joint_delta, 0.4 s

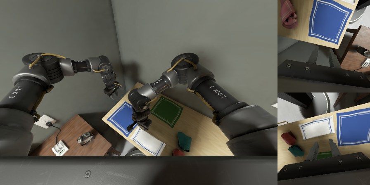R joints 86 -6 -116 114 -70 -11 63, 324 -22 1010, -4 -5 -100, 56 83 -7, 36. L joints 86 22 -106 86 -73 -2 31, 549 187 1040, 0 0 -100, -83 55 0, 33. Torso joints 943. Base. Head 0 52. Camera 125 0 1631, 61 0 -79, 0 -100 0

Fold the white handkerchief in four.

R505500503503499505503500 L502501503501496502500500 T477 B500500500
